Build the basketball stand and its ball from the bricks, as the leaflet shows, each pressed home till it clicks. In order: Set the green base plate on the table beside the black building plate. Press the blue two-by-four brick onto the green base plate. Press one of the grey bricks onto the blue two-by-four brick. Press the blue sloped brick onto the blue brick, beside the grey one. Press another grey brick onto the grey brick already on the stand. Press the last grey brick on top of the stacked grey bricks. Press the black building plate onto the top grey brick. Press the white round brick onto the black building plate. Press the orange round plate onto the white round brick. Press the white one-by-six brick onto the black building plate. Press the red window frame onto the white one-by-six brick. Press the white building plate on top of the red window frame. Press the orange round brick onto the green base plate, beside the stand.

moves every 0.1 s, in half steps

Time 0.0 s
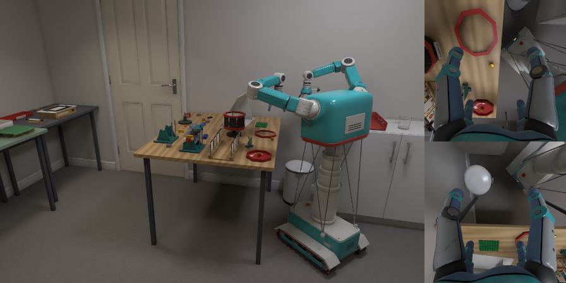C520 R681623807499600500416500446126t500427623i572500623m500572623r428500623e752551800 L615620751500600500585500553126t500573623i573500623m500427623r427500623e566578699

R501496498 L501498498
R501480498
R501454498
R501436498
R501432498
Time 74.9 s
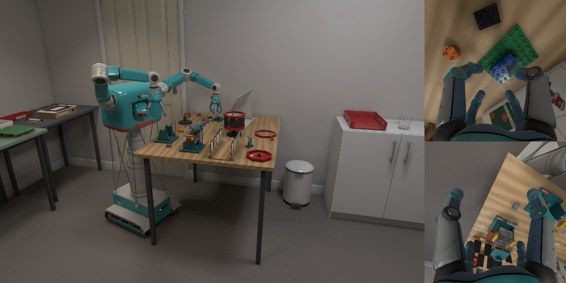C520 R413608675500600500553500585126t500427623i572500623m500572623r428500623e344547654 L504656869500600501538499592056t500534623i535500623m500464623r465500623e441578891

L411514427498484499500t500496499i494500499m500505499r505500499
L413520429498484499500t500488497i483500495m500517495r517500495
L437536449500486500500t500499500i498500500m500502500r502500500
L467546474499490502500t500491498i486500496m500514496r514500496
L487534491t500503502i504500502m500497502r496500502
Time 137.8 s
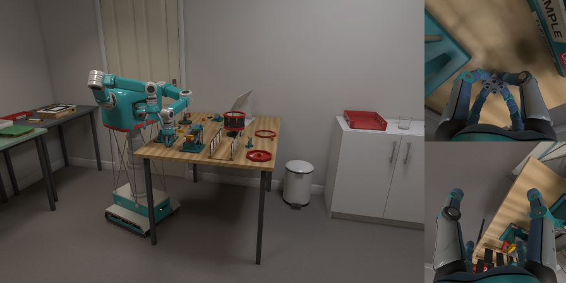C520 R413621655500600500553500585126t500427623i572500623m500572623r428500623e341555647 L424672707500600500599500486025t500518622i520500622m500479622r481500622e451605773

Lt500480488i471500481m500530481r530500481
Lt500479488i470500481m500531481
Lt500479487i469500480m500531480r531500480
L499480502t500478487i469500479m500532479r532500479
L499450502t500478486i468500478r532500478
L500418500500502500500m500533478
L500392500500504500500
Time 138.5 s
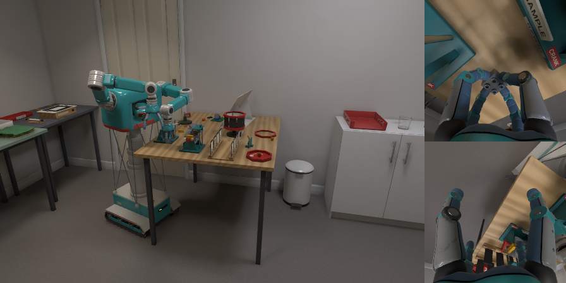C520 R413621655500600500553500585126t500427623i572500623m500572623r428500623e341555647 L424663707500600500599500486025t500518622i520500622m500479622r481500622e452599774

L499380502500504500500
L497376501500504500500
L502378508500504500500
L511382524500504500500
L524406551500506500500
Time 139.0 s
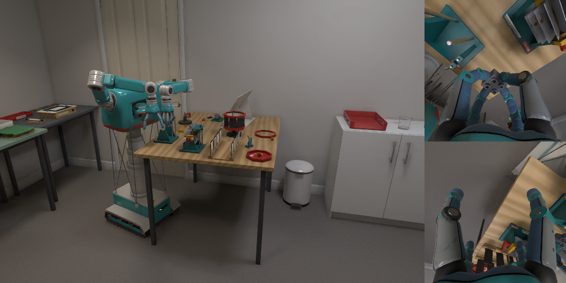C520 R413621655500600500553500585126t500427623i572500623m500572623r428500623e341555647 L425630709500600500598500482025t500518622i520500622m500479622r481500622e453581777

L540444581500506500500
L550478599502506501500
L554504607502504501500
L553518609500504500500
L554520607500504500500
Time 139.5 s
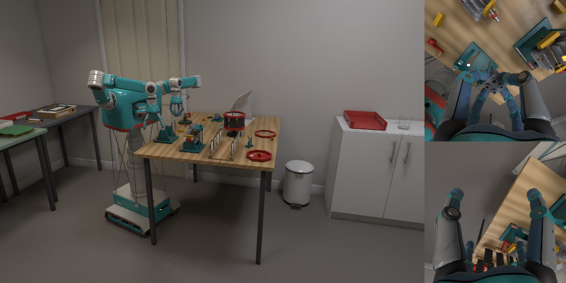C520 R413621655500600500553500585126t500427623i572500623m500572623r428500623e341555647 L439625735500600500597500477025t500518622i520500622m500479622r482500622e468579802

L552520606503504499500
L552520606503504499500
L554518607500506500500
L554518607
L552520606500504500500
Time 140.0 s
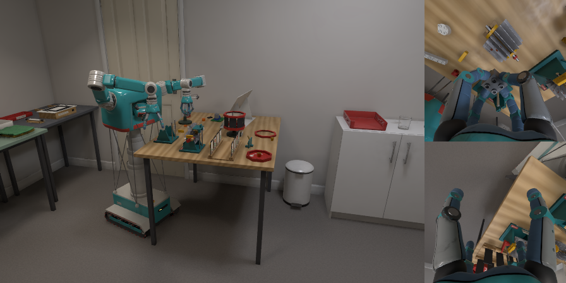C520 R413621655500600500553500585126t500427623i572500623m500572623r428500623e341555647 L454631764500600500596500473025t500518622i520500622m500479622r482500622e473584834

L552520606503504499500
L553520609503504499500
L554518607500504500500
L554518607500504500500
L553520609501506498500
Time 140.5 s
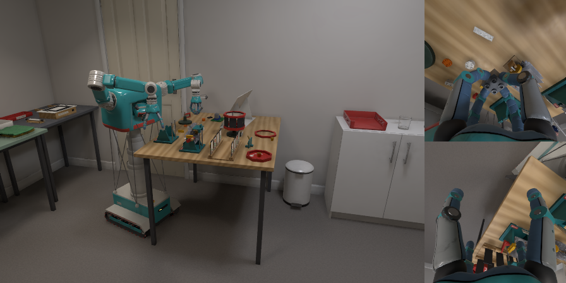C520 R413621655500600500553500585126t500427623i572500623m500572623r428500623e341555647 L469637793500600500595500469025t500518622i520500622m500479622r482500622e464584866

L551518608501506498500
L552518606500504500500
L554518607500504500500
L554520607500504500500
L554520607500504500500
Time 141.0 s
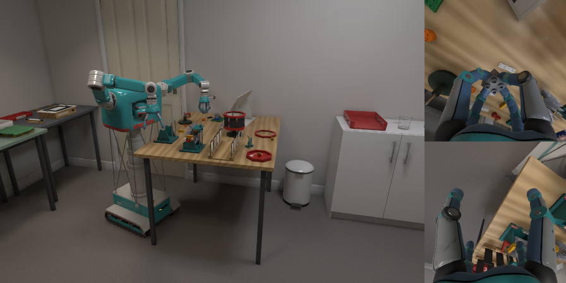C520 R413621655500600500553500585126t500427623i572500623m500572623r428500623e341555647 L484643823500600500594500465025t500518622i520500622m500479622r482500622e448579885

L552518606501506498500
L551518608501506498500
L553518609
L554520607500504500500
L552520606500506500500
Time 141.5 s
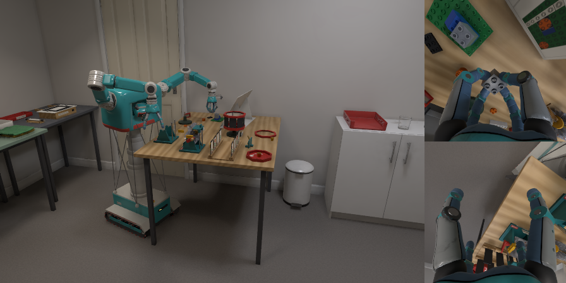C520 R412621655500600500553500585126t500427623i572500623m500572623r428500623e341555647 L499649852500600500592500462025t500518622i520500622m500479622r482500622e440576890

L548518598
L539512578501504498500
L525508552
L511502524
hold
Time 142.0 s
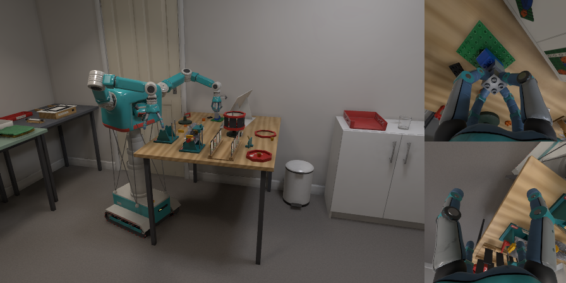C520 R413621655500600500553500585126t500427623i572500623m500572623r428500623e341555647 L508653870500600500591500459025t500518622i520500622m500479622r482500622e441578890

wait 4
L498498499
Li468499478r532499478
L498498499i468499478r532499478
Li468499478r532499478
Li468499478r532499478
L500500500i468499478r532499478
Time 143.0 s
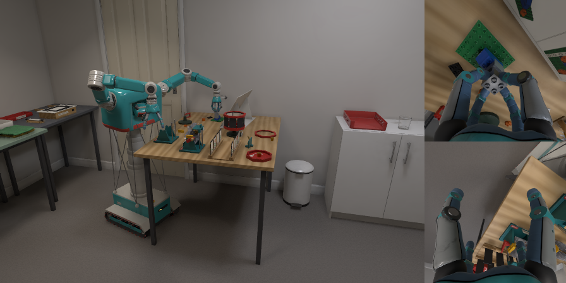C520 R413621655500600500553500585126t500427623i572500623m500572623r428500623e341555647 L508653869500600500591500459025t500518622i520500622m500479622r482500622e441578890

L502508501i468499478r532499478
L501510503i468499478r532499478
L499508502i468499478r532499478
L499504502i468498478r532498478
L500502500i468498478r532498478
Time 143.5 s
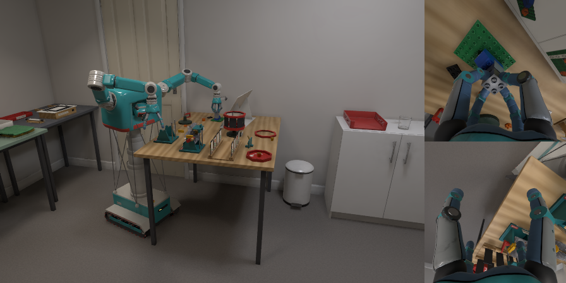C520 R413621655500600500553500585126t500427623i572500623m500572623r428500623e341555647 L508656869500600500591500459025t500518622i520500622m500479622r482500622e442579890

L499502502i468498478r532498478
L497500501i468498478r532498478
Li468498478r532498478
Li468498478r532498478
L500500500i468498478r532498478
Li468498478r532498478
Li468498478r532498478
L501498503i468498478r532498478
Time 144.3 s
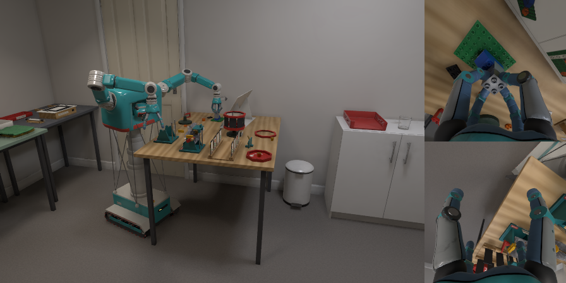C520 R412621655500600500553500585126t500427623i572500623m500572623r428500623e341555647 L508656869500600500591500459025t500518622i520500622m500479622r481500622e442580890

Lt500478487i468498478r532498478
L500500500i468498478r532498478
L498504499i468498478r532498478
L498512499i468498478r532498478
L498520499i468498478r532498478
L498526499i468498478r532498478
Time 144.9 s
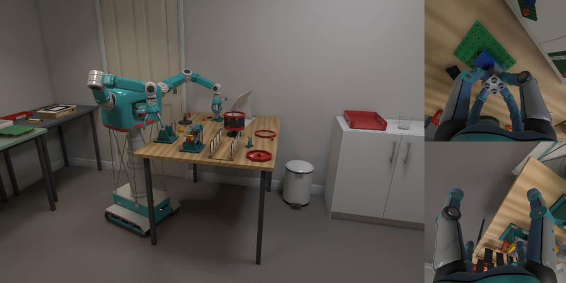C520 R412620655500600500553500585126t500427623i572500623m500572623r428500623e341555647 L508657870501600500591499459025t500518622i520500622m500479622r482500622e443580890

L498526499i468498479r532498479
hold
L498516499
L498502499
L498494499
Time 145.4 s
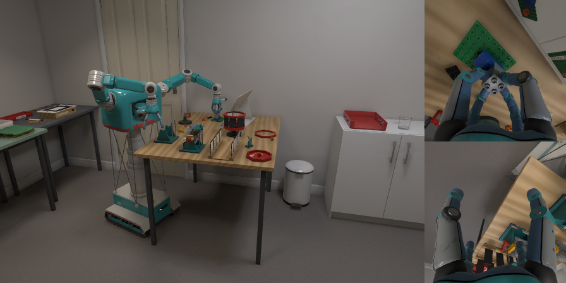C520 R412621655500600500553500585126t500427623i572500623m500572623r428500623e341555647 L508657870501600500591499459025t500518622i520500622m500479622r482500622e442580890

hold
Lt500478486r532500478
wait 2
Lt500488494i482500491m500518491r518500491
L499496502t500500501i499500500m500501500r501500500
Lt500502500i501500500m500499500r499500500
Lt500503500i502500500m500498500r498500500
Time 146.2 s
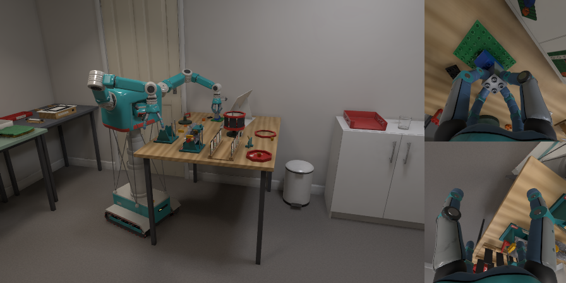C520 R413620655500600500553500585126t500427623i572500623m500572623r428500623e341555647 L508657869500600500591500459030t500520623i522500623m500477623r479500623e442580890

Lt500503499i503500499m500497499r497500499
Lt500507500i506500500m500494500r493500500
Lt500507500i507500500m500493500r492500500
Lt500506501i505500501m500496501r494500501
hold
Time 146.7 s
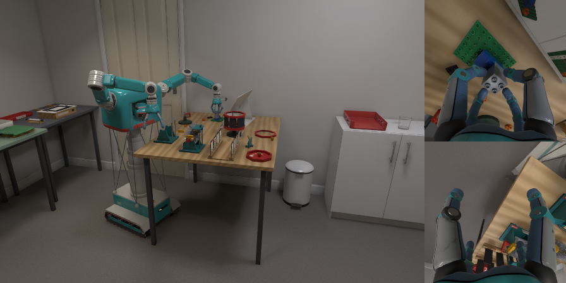C520 R413621655500600500553500585126t500427623i572500623m500572623r428500623e341555647 L508657870500600500591500459044t500528623i529500623m500471623r472500623e442580890

hold
L498488499t500501500
L498472499
L499460502
L499456502
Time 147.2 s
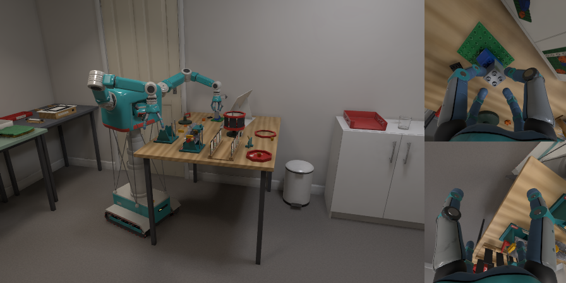C520 R412621655500600500553500585126t500427623i572500623m500572623r428500623e341555647 L508651870500600500591500459045t500529623i529500623m500471623r471500623e441578890

L499466502
L500482500
hold
hold
L497498501
hold
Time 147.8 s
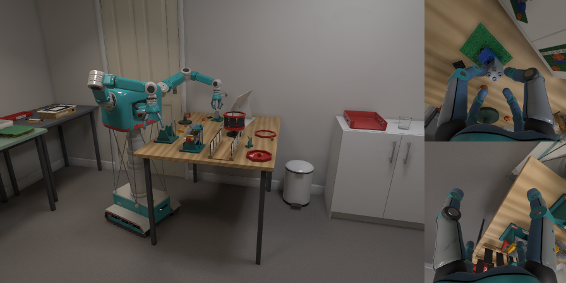C520 R413621655500600500553500585126t500427623i572500623m500572623r428500623e341555647 L508647869500600500591500459045t500529623i529500623m500471623r471500623e441577890

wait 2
Li501500500m500499500r499500500
Lt500506502i509500502m500493502r490500502
Lt500518504i532500503m500479504r469500503
Lt500535502i554500494m500468502r446500494
Lt500535499i553500488m500465499r443500485
Lt500527496m500473496
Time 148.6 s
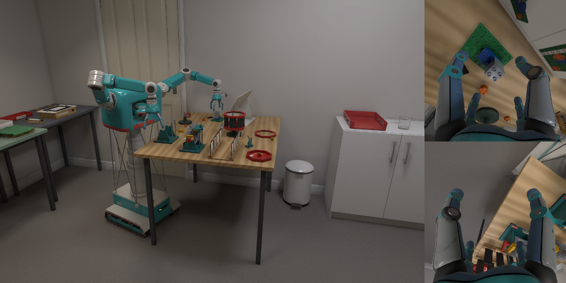C520 R413621655500600500553500585126t500427623i572500623m500572623r428500623e341555647 L508648869500600500591500459102t500559626i574500623m500444627r426500622e440577890

Lt500513497
Lt500506498i507500494r493500494
Li505500496m500497499r496500496
hold
L499496502t500495500i506500495m500504500
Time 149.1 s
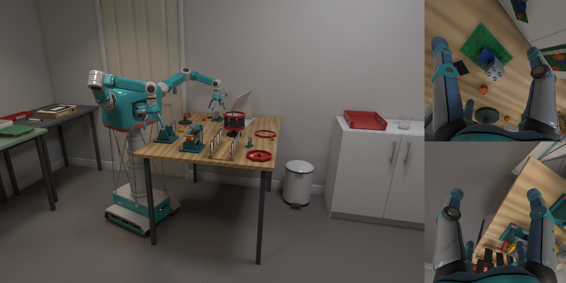C520 R413621655500600500553500585126t500427623i572500623m500572623r428500623e341555647 L508648869500600500591500459126t500573623i592500613m500428623r407500612e440577890

L498484503500502500500t500487500m500513500
L497470505500504500500t500487500
L495464504500504500500t500489500m500511500
L493466507500506500500t500493500m500511500
L482480524500510500500t500495500m500512500
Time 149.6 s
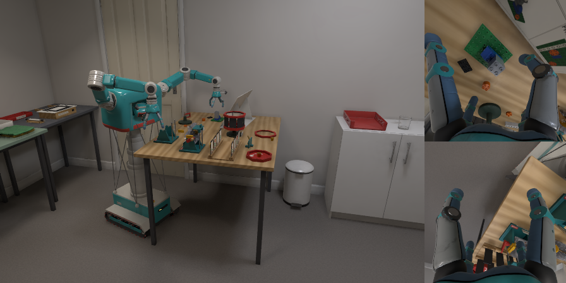C520 R413621655500600500553500585126t500427623i572500623m500572623r428500623e341555647 L507641871500600500590500456101t500557623i596500609m500443623r407500612e439575891

L468498541500512500500t500496500m500511500
L461506549500512500500t500495500m500511499e461480515
L463506550500514500500t500493500m500512495
L465512546500516500500t500492500m500512493
L464520544500516500500t500492500m500513489
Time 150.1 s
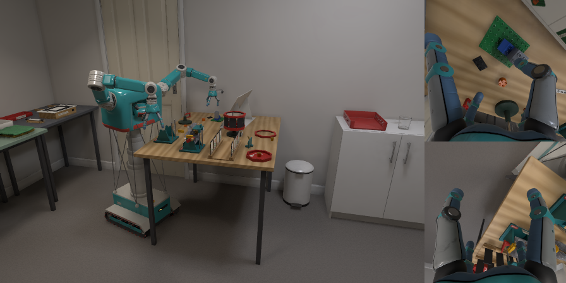C520 R413621655500600500553500585126t500427623i572500623m500572623r428500623e341555647 L498643883500600500583500445074t500549623i596500609m500461620r407500612e429570894

L465524542500516500500t500492498m500511492
L468526541500516500500t500492495m500504495
L477538531500516500500t500490492m500503498
L489552517500516500500t500488490m500502499
L493558510502516501500t500489494m500504499
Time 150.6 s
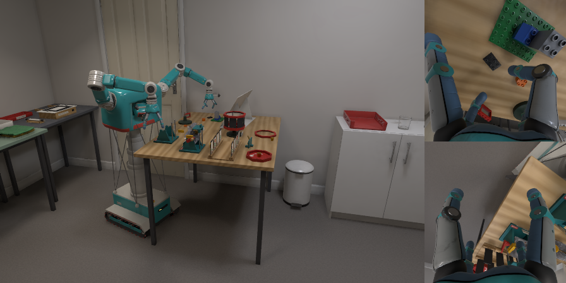C520 R412620655500600500553500585126t500427623i572500623m500572623r428500623e341555647 L492653891501600500574499433050t500534616i596500609m500471612r407500612e426568895

L495556508502514501500t500491499i498500501m500512495r498500498
L495546504500512500500t500503501i500500499m500501500r496500497
L497538501500510500500t500502498i501500499
L500534500500508500500t500501497
L499532502500506500500m500499500
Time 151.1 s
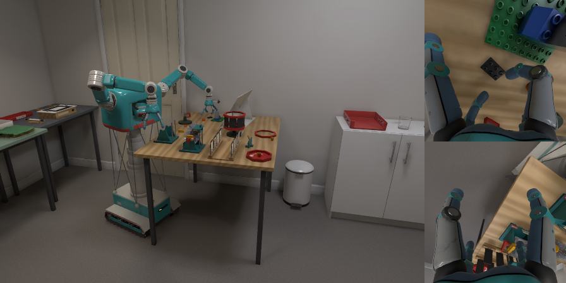C520 R412621655500600500553500585126t500427623i572500623m500572623r428500623e341555647 L491666892500600500566500425043t500530612i597500608m500474611r406500610e431572895

L499518502500504500500t500495498i497500503m500509496r500500499
Lt500499500i499500501m500499500r498500498
L498498499t500499500
Lt500501500r498500498
Li501500499r498500498
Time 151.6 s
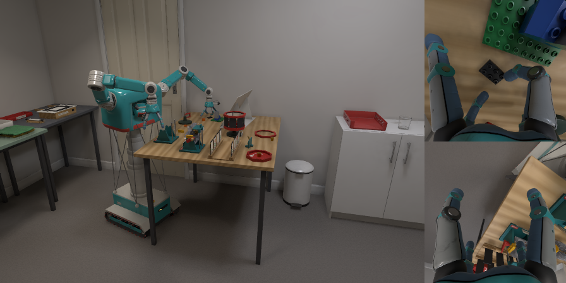C520 R413621655500600500553500585126t500427623i572500623m500572623r428500623e341555647 L491669892500600500565500424040t500527611i595500610m500474611r406500611e432573894

Lr497500497
L498504499i502500498r497500497
L498522499
L497538501
L499536502
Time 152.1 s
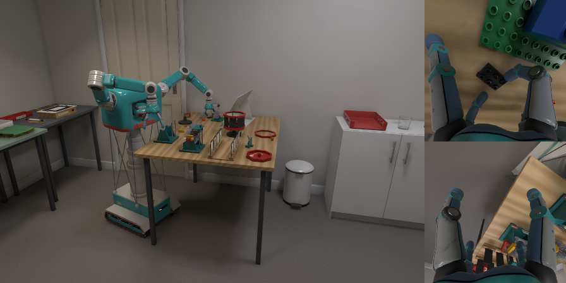C520 R413621655500600500553500585126t500427623i572500623m500572623r428500623e341555647 L491675892500600500565500424042t500528611i595500610m500473611r407500612e434575894

L500526500
L499512502
hold
Lr498500498
Lr497500498
Lr497500497
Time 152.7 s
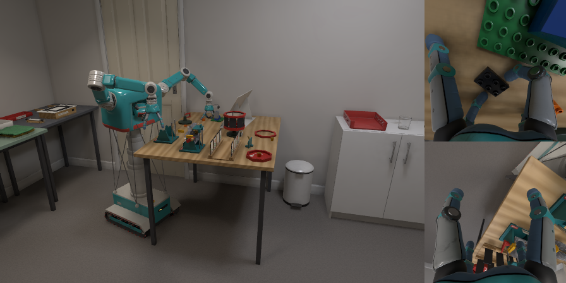C520 R413621655500600500553500585126t500427623i572500623m500572623r428500623e341555647 L491677892500600500565500424042t500528611i595500610m500473611r407500611e435577894

hold
Lr497500497
L499500502r498500498
Lr499500499
Lt500500501
Lm500499501
hold
Lt500495500m500504500
Lm500505500
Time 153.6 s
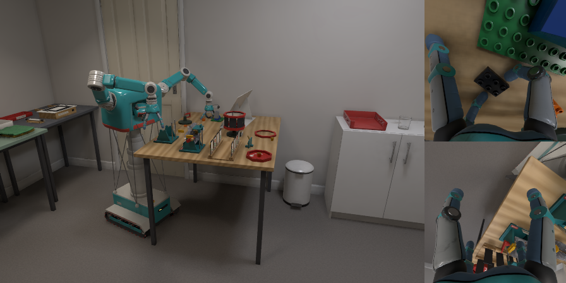C520 R412621655500600500553500585126t500427623i572500623m500572623r428500623e341555647 L491677892500600500565500424041t500527611i595500610m500473611r404500608e435577894

Lt500495500
Lt500496500m500505500
Lm500505500
hold
Lt500501500m500501500
Lt500499499i500500499m500503498r502500502
Lt500498498i497500503m500506497r504500504
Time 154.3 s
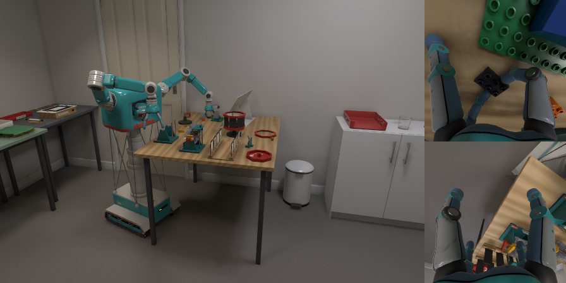C520 R412621655500600500553500585126t500427623i572500623m500572623r428500623e341555647 L491677892500600500565500424029t500522611i595500610m500479611r404500608e435577894

Li494500505m500505497r505500504
Lt500496499i494500505m500506498r505500504
Li493500505r505500504
L500498500r505500504
Li494500504r505500504
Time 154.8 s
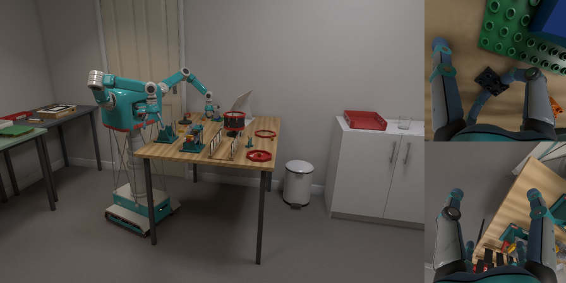C520 R412621655500600500553500585126t500427623i572500623m500572623r428500623e341555647 L491677892500600500565500424027t500521611i590500614m500481611r408500612e435577894

Lt500496498m500506497r505500504
Li494500504r505500504
hold
L498484499
L498454499
L501420498498492499500
L502392497498478499500t500496498i497500502r502500501
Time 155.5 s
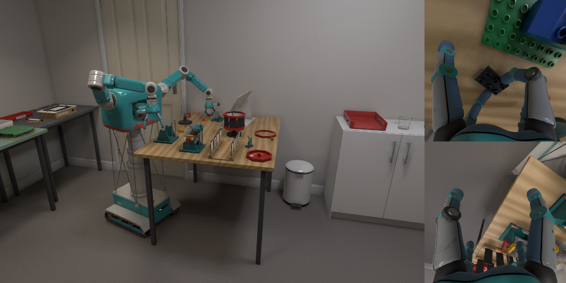C520 R413621655500600500553500585126t500427623i572500623m500572623r428500623e341555647 L491668892500600500566500425027t500521611i584500618m500481611r412500616e431572894

L517394478500470500500
L540418447500466500500i496500502r503500502
L560444422500466500500r505500503
L568464411500466500500
L558490423500470500500i497500501
